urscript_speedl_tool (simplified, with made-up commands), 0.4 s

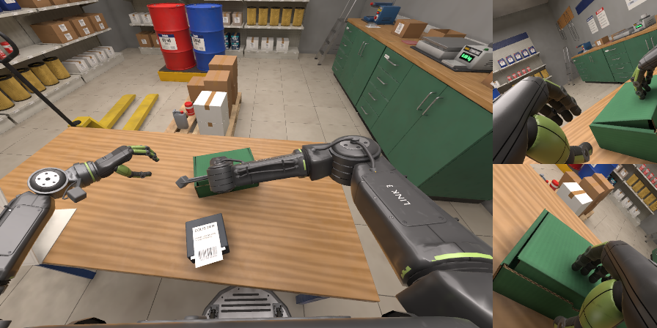R -99 510 387, -3 99 16, -19 -16 97, 67, tips 15 8 124, 21 89 125, 4 92 125, -12 86 121, -27 88 110. L -316 431 377, 53 77 35, -40 59 -70, 37, tips 15 -21 124, 21 -74 125, 4 -73 125, -13 -74 122, -27 -75 109. Base. Head -1 48. Camera 1416, 0 74 67, 100 0 0

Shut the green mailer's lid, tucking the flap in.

right: speedl(in_tool([-0.001, -0.011, 0.033, 0.00, 0.00, 0.00]), a=5)
right: rq_move(88)
right: set_thumb([0.000, 0.000, 0.000])
right: set_index([0.000, -0.006, 0.000])
right: set_middle([0.000, -0.009, 0.000])
right: set_ring([0.000, 0.000, 0.000])
right: set_little([0.000, 0.000, 0.000])
left: speedl(in_tool([0.000, 0.000, 0.000, 0.00, 0.00, 0.00]), a=5)
left: rq_move(155)
left: set_thumb([0.000, 0.000, 0.000])
left: set_index([0.000, 0.000, 0.000])
left: set_middle([0.000, 0.000, 0.000])
left: set_ring([0.000, 0.000, 0.000])
left: set_little([0.000, 0.000, 0.000])
set_base([0.000, 0.000, 0.000])
set_head([0.00, 0.00])
